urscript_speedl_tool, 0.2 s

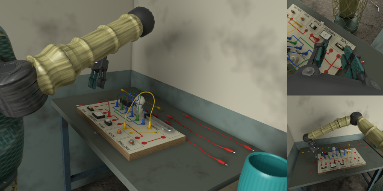R -235 403 1308, -8 83 -55, -83 26 50, 48. Base. Camera 566, 2 33 95, 100 -5 0

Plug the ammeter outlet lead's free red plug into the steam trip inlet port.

speedl(in_tool([0.004, 0.110, -0.027, -0.51, 0.69, 1.02]), a=5)
rq_move(138)
set_base([0.000, 0.000, 0.00])
